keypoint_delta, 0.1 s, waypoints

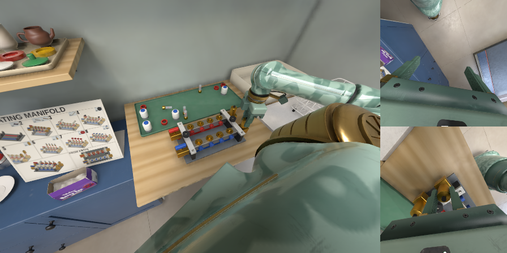R 243 415 379, 1 100 -1, -2 -1 -100, 29. L -447 289 -273, -1 100 0, -31 0 -95, 110. Base. Head -42 50. Camera 1412, 0 77 64, 100 0 0

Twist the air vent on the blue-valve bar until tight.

R498500502522500486477500509 L499501500499500501502498500 B500501500 E504498
